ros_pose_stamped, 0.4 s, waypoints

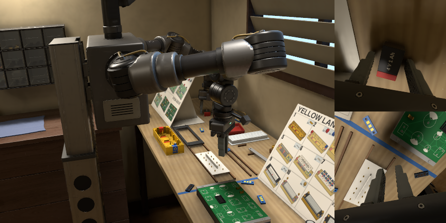R 374 -212 897, 0 1 -100, -66 -75 0, 19. L 549 506 789, -12 3 -99, 97 -22 -12, 53. Base. Camera -8 -1225 1415, 18 93 -32, 98 -21 -6
right_pose: {position: {x: 0.3740, y: -0.2118, z: 0.8971}, orientation: {x: -0.936, y: 0.351, z: 0.002, w: 0.002}}
right_gripper: {position: 0.0190}
left_pose: {position: {x: 0.5491, y: 0.5065, z: 0.7889}, orientation: {x: -0.779, y: -0.625, z: 0.037, w: 0.048}}
left_gripper: {position: 0.0535}
base: {forward: 0.0000, left: 0.0000, turn_left: 0.000}

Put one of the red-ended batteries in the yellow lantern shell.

right_pose: {position: {x: 0.3739, y: -0.2119, z: 0.8971}, orientation: {x: -0.936, y: 0.351, z: 0.002, w: 0.002}}
left_pose: {position: {x: 0.5494, y: 0.5066, z: 0.7894}, orientation: {x: -0.779, y: -0.625, z: 0.036, w: 0.048}}
left_gripper: {position: 0.0135}
base: {forward: 0.0001, left: 0.0000, turn_left: 0.000}
